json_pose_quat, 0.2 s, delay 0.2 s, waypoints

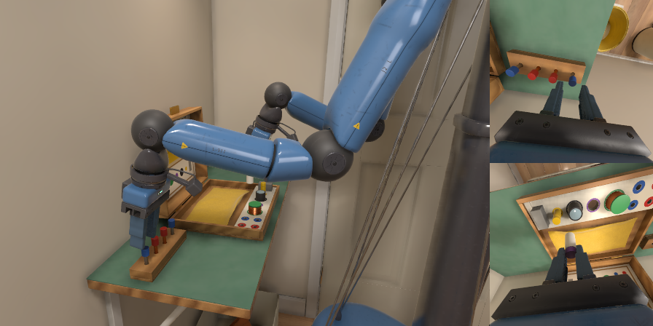R 456 1 123, 34 3 -94, -9 100 0, 20. L 550 401 88, 19 2 -98, -9 100 0, 32. Base. Camera 174 861 430, 31 -90 -31, -94 -33 1
{"right": {"position": [0.456, 0.001, 0.123], "rotation": [0.175, -0.047, 0.984, 0.007], "gripper": 0.020}, "left": {"position": [0.550, 0.401, 0.088], "rotation": [0.097, -0.046, 0.994, 0.005], "gripper": 0.032}, "base": [0.000, 0.000, 0.000]}

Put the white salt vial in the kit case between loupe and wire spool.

{"right": {"position": [0.412, 0.057, 0.099], "rotation": [0.174, -0.047, 0.984, 0.007], "gripper": 0.000}, "left": {"position": [0.549, 0.400, 0.089]}}
